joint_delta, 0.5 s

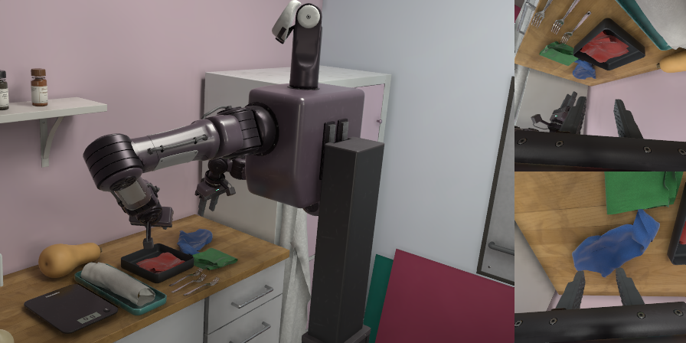R joints 12 10 -11 95 -29 -86 40, 560 -196 1023, 34 -11 -93, 3 99 -11, 43. L joints 67 84 -109 128 -2 -6 60, 420 156 1100, 53 -62 -58, 77 64 1, 39. Torso joints 941. Base. Camera -739 1156 1708, 60 -75 -27, -77 -64 6

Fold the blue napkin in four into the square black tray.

R537498566392481578451500 B500500500
